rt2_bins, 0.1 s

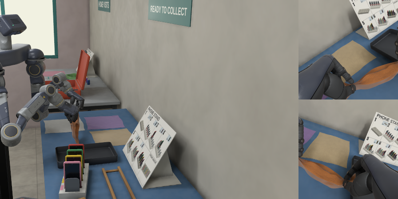R 408 9 159, -8 26 -96, 96 29 0, 0, tips 14 40 123, 17 53 124, 7 45 62, -11 44 55, -22 42 50. L 373 158 159, 8 -26 -96, -96 -29 0, 1, tips 15 -29 124, 18 -44 123, 6 -45 63, -10 -43 55, -22 -42 51. Base. Camera 1176 -1644 820, -19 94 -28, 98 21 4

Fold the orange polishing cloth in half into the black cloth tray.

0 128 127 131 128 128 117 255 128 128 128 128 128 128 128 128 128 128 128 128 128 128 128 135 128 132 128 128 118 255 128 128 128 128 128 128 128 128 128 128 128 128 128 128 128 128 128 128
